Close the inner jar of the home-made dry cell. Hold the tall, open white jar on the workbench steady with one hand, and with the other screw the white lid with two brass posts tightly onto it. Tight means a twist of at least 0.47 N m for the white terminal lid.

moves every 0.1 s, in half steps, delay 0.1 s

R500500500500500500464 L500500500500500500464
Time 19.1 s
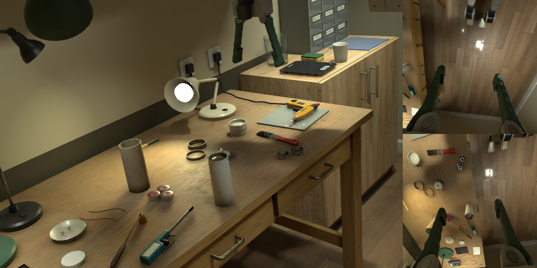C523 R525587558500600500572500431124e560490621 L613583485500600500572500431124e675488447

R498500498500496500500 L495502505502496502500
R491500495500488500500 L488506514505492505500
R480500488500476500500 L474514530514482512500
R471498480500464500500 L458524546521470519500
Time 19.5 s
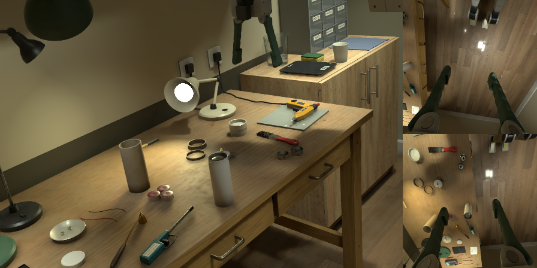C523 R523587557500600500579500438101e560489619 L610584489495600505577507436088e674491444

R464498472500454500500 L447528555529462522500
R458498471500448500500 L440530564535458524500
R456498471500444502500e488500455 L436530569537458523500
R456498473500444502500e485508460 L437530571541458521500
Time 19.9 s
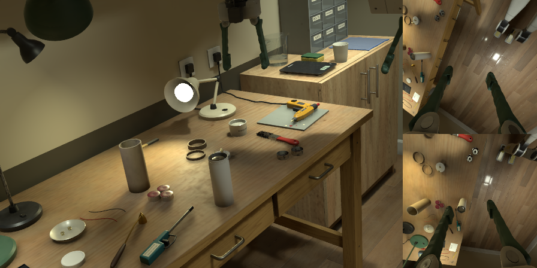C523 R514586551500600500596500473088e558488608 L597591503474594523589532467088e670506434

R456498473500444500500e481512460 L437530571545458518500
R456496471500444500500e484510458 L438530569546460516500
R458498471500444500500e484512458 L438530567548464516500
R458498471498444502500e486512455 L438530567550466514500
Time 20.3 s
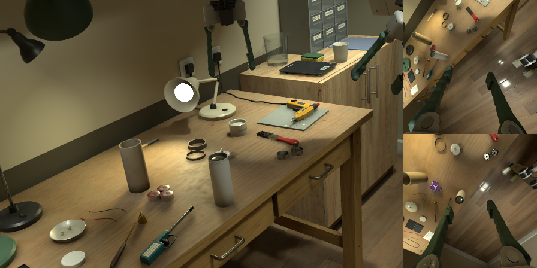C523 R505586545501600500599499516088e554490598 L583598518454578542588547508088e665527427

R456498471498444502500e492508451 L438530569552468511500
R456498473500444502500e489514447 L438530569554470509500
R460498473500446500500e491514449 L438528569556472509500
R462498475500450500500e492514451 L438530569557476507500
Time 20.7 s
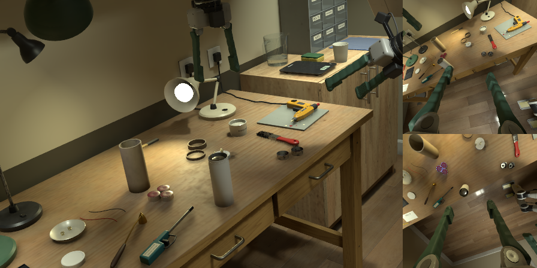C523 R496585538501600500583499555088e552493586 L570604533438555557579541546088e662556428

R469498480500460502500e489520463 L440530566559478506500
R480500486500474502500e489520479 L440530566559482506500
R491500495500486500500e493514491 L444530566557486505500
R496498499 L447524561555488503500
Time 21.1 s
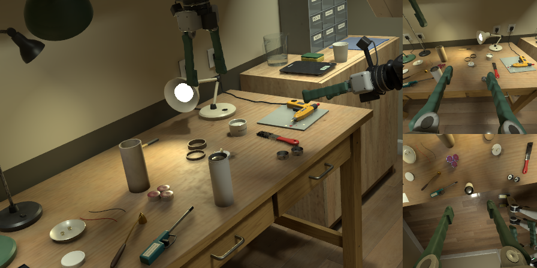C523 R491585535500600500569500572088e550497580 L556610547429526565570516570088e662587439

L460520548543492503500
L474512530529496504500
L486508514516498502500
L495504507
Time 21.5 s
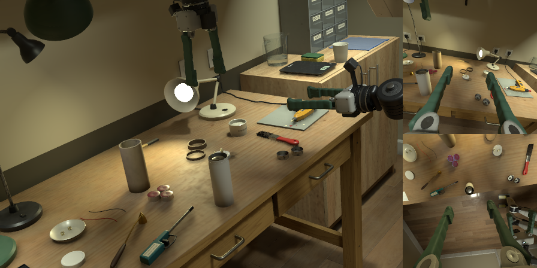C523 R491585535500600500569500572088e550497580 L550613555426509567567500574088e663601451

hold
hold
hold
R500506500 L500504500
R500516500e499510504 L500514500e500516498
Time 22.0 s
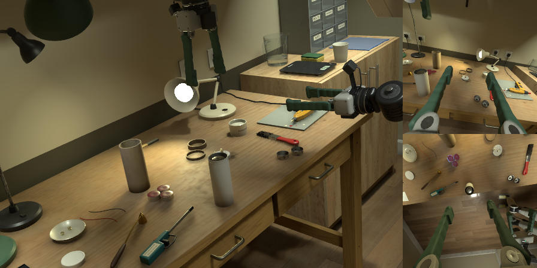C523 R491585535500600500569500572088e550497580 L550614555426509567567499574088e663601451

R500528500e500522502 L500526500e500532498
R500536500e500530502 L500536500e500544498
R500542498e498532502 L500542500e500548500
R500552500e497536504 L500552500e502552502
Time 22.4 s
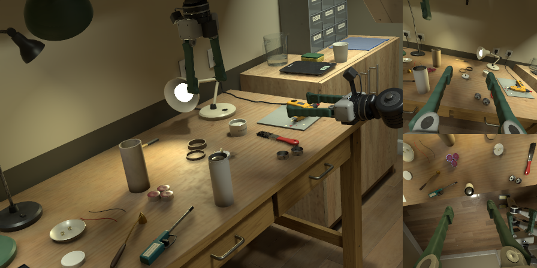C523 R491592535500600500569499572088e549503580 L550620555426509567567499574088e663610451

R500548502e497536504 L500548500e502550500
R500542500e498536502 L500542500e500546498
R500538500e498534502 L500538500e500544498
R500540500e498534502 L500540500e500544498
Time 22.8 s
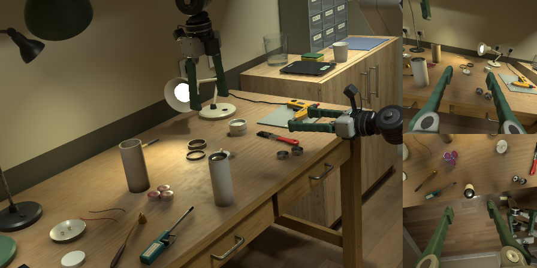C523 R491603535500600500569499572088e549511581 L550631555426509567567499574088e664621451

R500540500e496536502 L500540500e500544498
R500542500e496536501 L500540500e500544498
R500538500e498534500 L500538498e498542498
R500538500e498534500 L500538500e498542498
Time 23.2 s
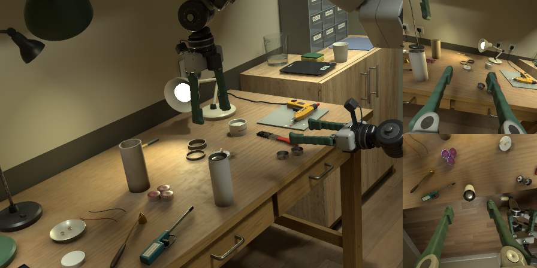C523 R491612535500600500569499572088e548519582 L550640555426509567567500574088e663631451

R500538500e498534502 L500538500e498544498
R500540500e496536502 L500540500e498546498
R500542500e496536502 L500542500e498546498
R500542500e496536502 L500542500e498546498
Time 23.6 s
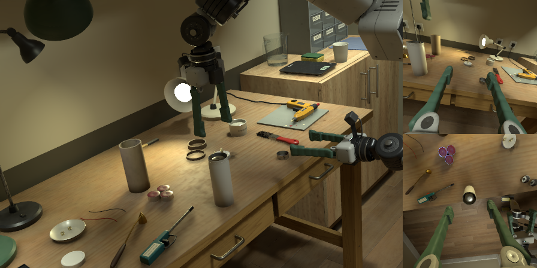C523 R491621535500600500569499572088e547527582 L550649555426509567567500574088e663641450

R500538500e496534502 L500540500e498546498
R500536500e498532502 L498538498e498544498
R500532500e500530502 L498532498e496542497
R500522500e502526502 L500524500e493538493
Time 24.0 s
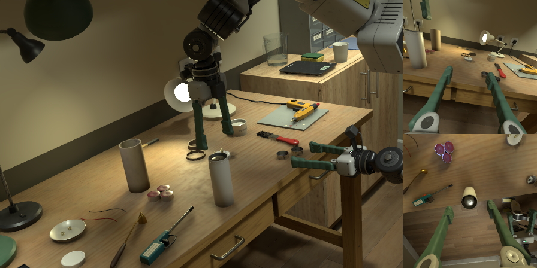C523 R491630535500600500569500572088e547534583 L549658555426509567567499574088e662651450

R500508500e504512501 Le495522495
Re504500501
hold
R500504500500500500500
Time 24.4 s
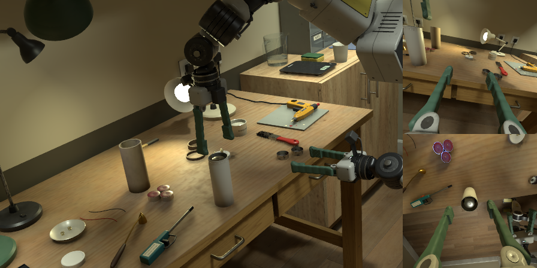C523 R491631535500600500569500572088e547536583 L550659555426509567567500574088e662653449

R500504500
L500502500
R500504500
R500512500
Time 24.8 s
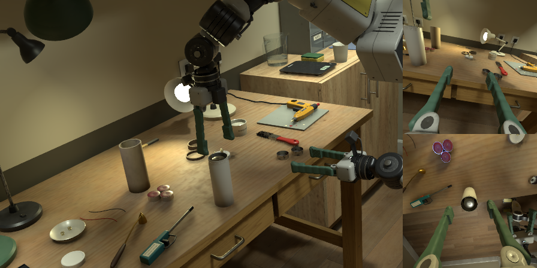C523 R491631535500600500569500572088e547536583 L550660555426509567567500574088e662653449

R500528500e483522508
R500544498e474536514
R498554500e472542516
R498558500e475540511
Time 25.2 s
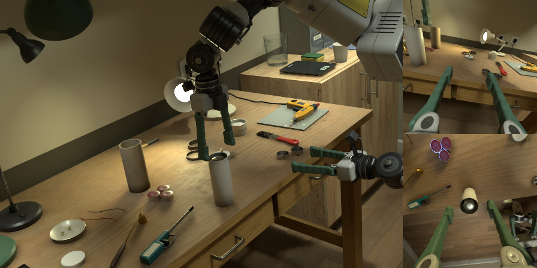C523 R491638535500600500569500572088e543542585 L550660555426509567567500574088e662653449

R500552498
R500538498
R500524498
R500514500
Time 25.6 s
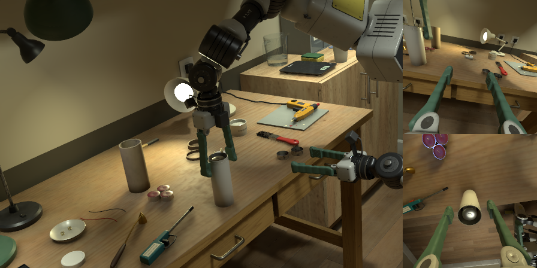C523 R490648535500600500569500572088e540547586 L550660555426509567567500574088e662653449

R500506500
R500502500
hold
hold
R500500500500500500460
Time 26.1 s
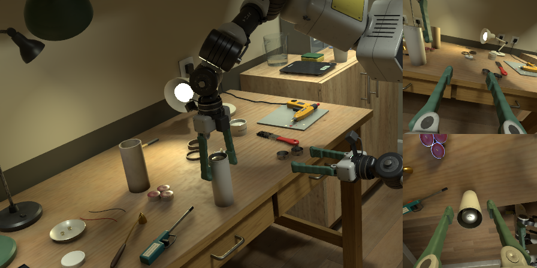C523 R490650535500600500569500572088e539548586 L550660555426509567567500574088e662653449

R500500500500500500460
R500500500500500500460
hold
R500500500500500500460
R500500500500500500460
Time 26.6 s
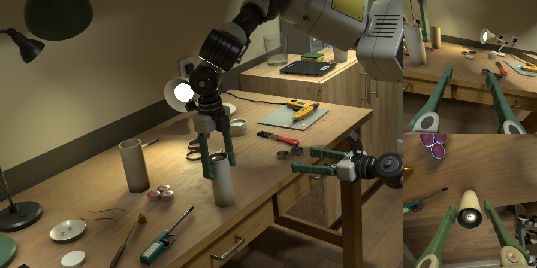C523 R490650535500600500569500572053e540548586 L550660555426509567567500574088e662653449

R500500500500500500460
R500500500500500500490
R500500500500500500490
R500498502500500500490
R502492502
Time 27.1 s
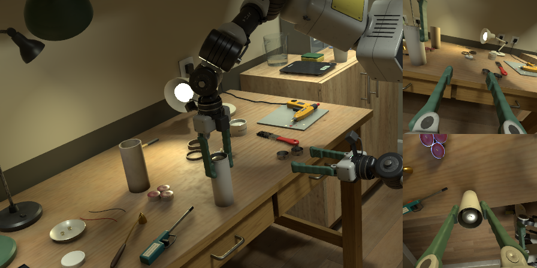C523 R490650535500600500569500572052e540548586 L550660555426509567567500574088e662654449

R507484505
R513478510
R529480522
R547484534
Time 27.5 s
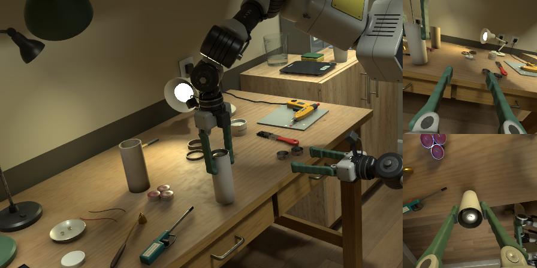C523 R493647537500600500569500572052e541545591 L550660555426509567567499574088e662653449

R559490547
R568494556
R572498555
R572498555e526494573
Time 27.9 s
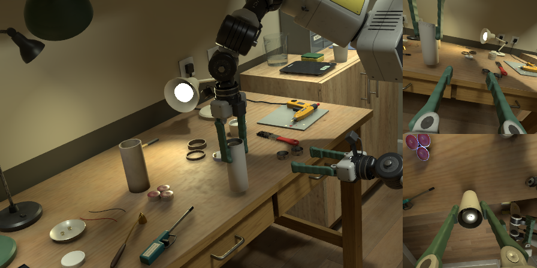C523 R506645547499600500569501572052e545545609 L550660555426509567567500574088e662653449

R573498553e529496569
R575498551e532494562
R577500547e534492556
R574502543e529498553 L498500500
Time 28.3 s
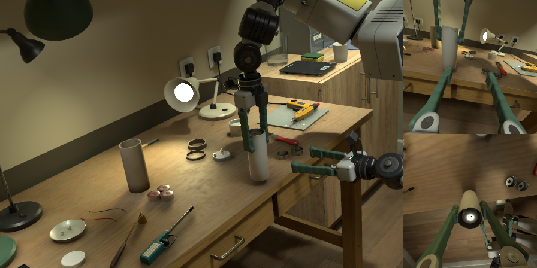C523 R522645559499600499569501572052e552544625 L550660555426509567567500574088e662654449

R563506536e527492539 L493500505
R550512528e523492525 L486500514
R530516516 L475498525
R515516508 L464498533
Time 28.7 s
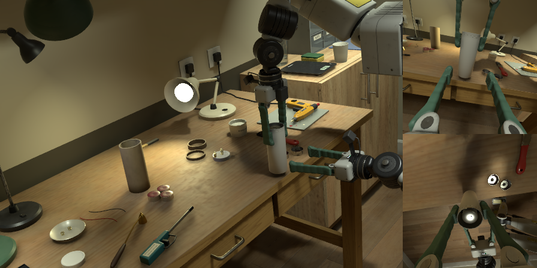C523 R536648566500600500569500572052e556544632 L546660558426509567567500574088e659653453

R505512505 L457498538
R500508502 L459498538500498502500
R500502500 L468498530
L479500521
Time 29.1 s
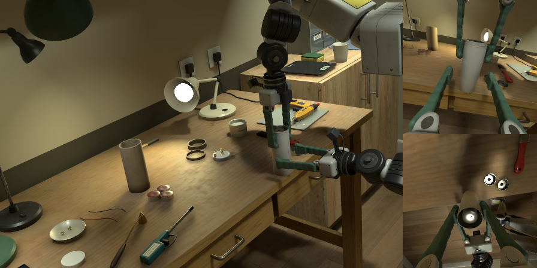C523 R536650567500600500569500572052e556545632 L538659565426508567567500574088e653650464

L487500512
L493500507
hold
hold
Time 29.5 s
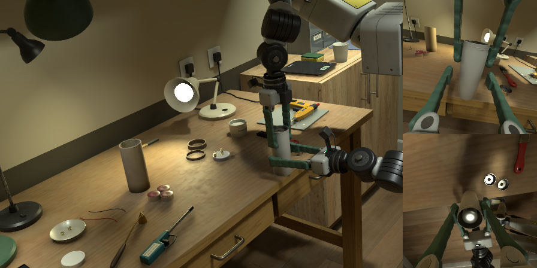C523 R536650567500600500569500572052e556545632 L535659567426508566567500575088e652649466

R500500500500500500536 L500500500498500500460
R500502500 L500500500498500500460
L500500500500500500460
L500500500
